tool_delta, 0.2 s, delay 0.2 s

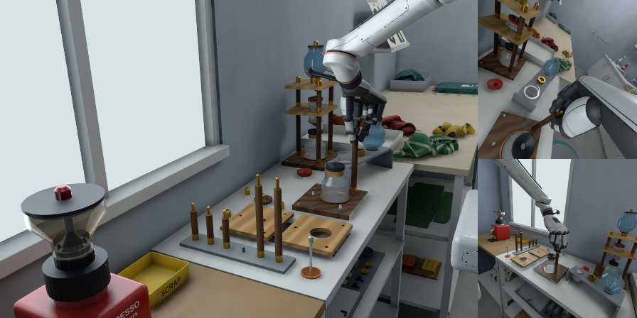R 342 382 1343, -1 100 1, 70 0 71, 6, tips 21 53 176, 35 81 179, 8 80 177, -15 60 80, -31 59 72. Base. Camera 593, -1 31 95, 100 5 0

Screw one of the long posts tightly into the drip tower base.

R502500499499499599494t504515495i497489496m500496498r500500500l501500501
